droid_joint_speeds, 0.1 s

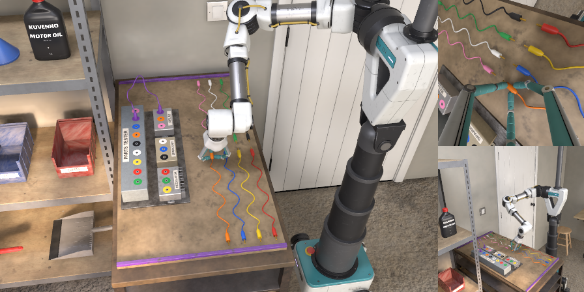R joints 83 26 -119 104 71 -86 -4, 504 -169 27, 1 -42 -91, 0 91 -42, 16, tips 0 -16 199, 12 6 200, -12 6 199. Torso joints 541. Base. Camera 682 1005 1229, -12 -71 -70, -99 15 2

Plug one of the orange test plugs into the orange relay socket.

[0.01, 0.01, 0.00, 0.01, 0.00, 0.00, 0.00, 0.93, 0.000, 0.034, -0.007, -0.006, -0.005, -0.010, 0.015, -0.007, -0.009, 0.000, 0.001, -0.004, 0.00]
